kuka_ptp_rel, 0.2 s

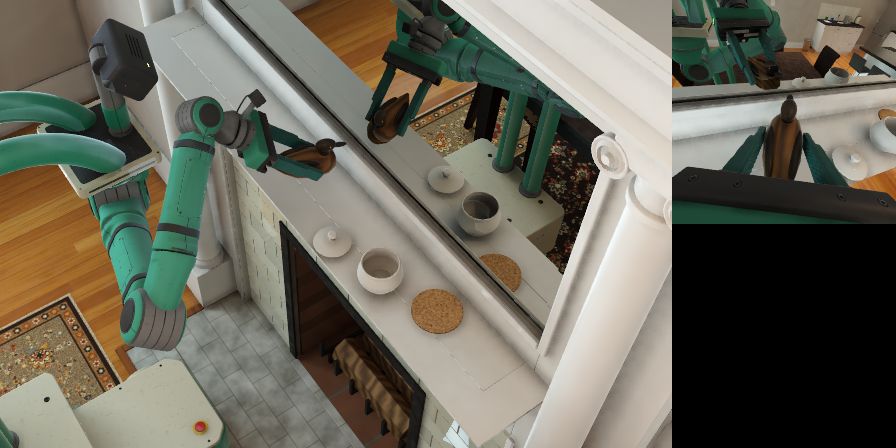R joints 107 100 -34 134 -84 92 54, 387 -275 83, 72 -28 -63, -36 -93 0, 67. Camera -267 -1313 1421, 35 51 -78, 82 -57 0

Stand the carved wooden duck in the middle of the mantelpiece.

PTP_REL {A1 0.24, A2 -2.39, A3 -2.02, A4 4.55, A5 -2.11, A6 -1.01, A7 2.17}
GRIP(56.8)
